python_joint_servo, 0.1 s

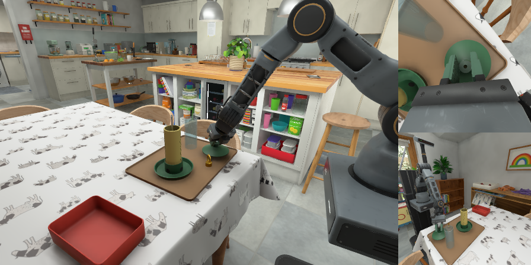R joints 8 44 107 -100 20 -51, 578 -133 65, 45 -40 -80, -67 -74 -1, 25. Torso joints 500. Camera 290 600 444, 41 -82 -40, -89 -45 1
arm.servo_j([0.132, 0.774, 1.869, -1.738, 0.351, -0.887])
arm.gripper.move(0.025)
torso.move(0.500)

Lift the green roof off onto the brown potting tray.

arm.servo_j([0.131, 0.797, 1.860, -1.781, 0.354, -0.841])
arm.gripper.move(0.015)
